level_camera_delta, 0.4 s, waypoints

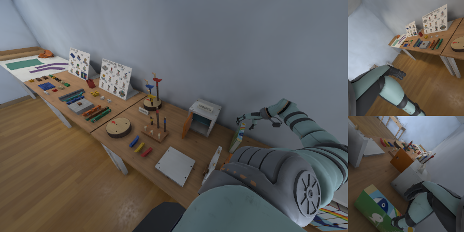R 448 495 473, 0 100 0, -84 0 54, 56, tips 12 5 104, 17 74 105, 3 74 105. L -522 189 37, 0 100 0, 71 0 -71, 81, tips 13 10 103, 18 -89 104, 3 -90 105. Base. Head -45 40. Camera 1431, 3 68 74, 100 -5 0

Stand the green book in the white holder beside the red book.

R503511498500501500501t500500500i500500500m500500500 L500500500 B500500500
